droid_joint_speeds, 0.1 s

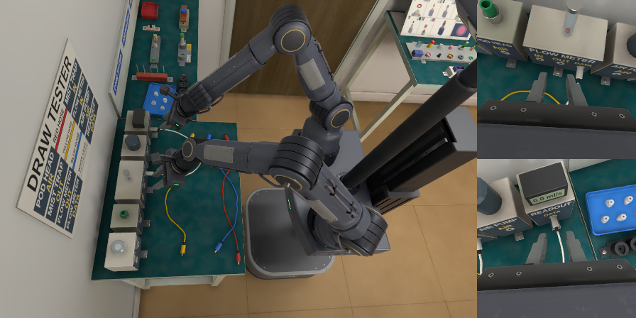R joints -15 40 -18 98 122 -16 63, 614 -229 100, 56 -12 -82, -21 -98 0, 32. L joints -34 57 -11 83 121 -31 79, 627 -8 93, 59 6 -81, 11 -99 0, 32. Torso joints 494. Base. Camera 496 371 986, -14 -45 -88, -99 5 13

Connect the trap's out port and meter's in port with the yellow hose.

[-0.53, 0.11, -0.39, 0.05, 0.10, -0.36, 0.81, 0.71, 0.00, -0.32, -0.25, 0.40, 0.01, -0.01, 0.30, 0.71, 0.000, 0.000, 0.000, 0.00]
